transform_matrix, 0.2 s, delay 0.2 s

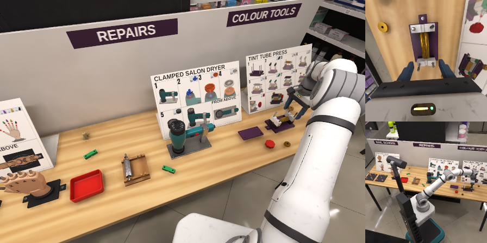R 721 -199 79, 0 0 -100, 82 57 0, 66. Base. Camera 2 169 669, 65 17 -74, 25 -97 0
matrix: -0.573 0.820 -0.003 0.721 0.820 0.573 -0.001 -0.199 0.001 -0.003 -1.000 0.079; gripper: 0.066
base: 0.000 0.000 0.000

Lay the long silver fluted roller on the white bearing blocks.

matrix: -0.705 0.709 0.000 0.662 0.709 0.705 -0.002 -0.132 -0.001 -0.001 -1.000 0.110; gripper: 0.039
